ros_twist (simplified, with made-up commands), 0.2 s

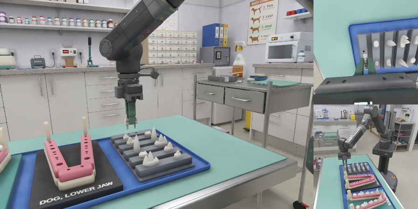R 628 -257 79, 0 0 -100, -60 80 0, 11. Base. Camera 422 377 269, 18 -96 -21, -98 -18 -2

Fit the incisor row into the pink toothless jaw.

twist: {linear: {x: 0.019, y: 0.186, z: 0.056}, angular: {x: 0.00, y: 0.00, z: 0.00}}
gripper: {position: 0.001}
cmd_vel: {linear: {x: 0.000, y: 0.000}, angular: {z: 0.00}}
